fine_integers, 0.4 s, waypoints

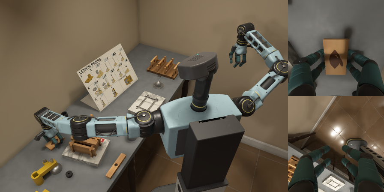R 461 -430 286, 0 0 -100, -100 1 0, 28, tips 19 -22 131, 19 22 131, -19 22 131, -19 -21 131. L 331 713 15, 0 0 -100, 72 69 0, 50, tips 19 32 131, 19 -33 131, -19 -33 131, -19 33 131. Base. Camera -599 374 1113, 73 -15 -67, -22 -98 -1
46145,-42998,28645,22107,-22298,-59,2802,1858,-2208,13079,1857,2214,13121,-1857,2216,13121,-1857,-2132,13066,33113,71300,1454,12338,28873,-41,4962,1864,3249,13053,1857,-3333,13087,-1857,-3329,13098,-1857,3259,13093,0,0,0

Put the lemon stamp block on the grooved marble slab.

46162,-42914,28683,22105,-22295,-52,2831,1857,-2232,13070,1857,2241,13075,-1857,2242,13075,-1857,-2169,13075,33108,71316,6348,12347,28873,-46,3502,1864,1737,12710,1857,-761,12404,-1857,-756,12410,-1857,736,12416,11,14,0
